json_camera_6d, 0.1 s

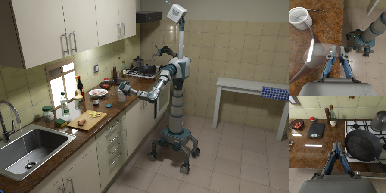R 90 -517 2968, -80 38 47, 33 -37 87, 0. L -158 -22 2419, 26 34 90, 93 16 -33, 8. Base. Camera 1892, 0 -92 -40
{"right": {"position": [0.090, -0.517, 2.968], "rotation": [-0.498, -0.851, -0.169, 0.333, -0.368, 0.868], "gripper": 0.000}, "left": {"position": [-0.158, -0.022, 2.419], "rotation": [0.252, -0.928, 0.274, 0.931, 0.155, -0.329], "gripper": 0.008}, "base": [0.000, 0.000, 0.000]}

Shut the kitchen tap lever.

{"right": {"position": [0.090, -0.517, 2.968], "rotation": [-0.498, -0.851, -0.168, 0.333, -0.367, 0.869], "gripper": 0.000}, "left": {"position": [-0.158, -0.026, 2.417], "rotation": [0.238, -0.930, 0.280, 0.932, 0.137, -0.337], "gripper": 0.000}, "base": [0.000, 0.000, 0.000]}
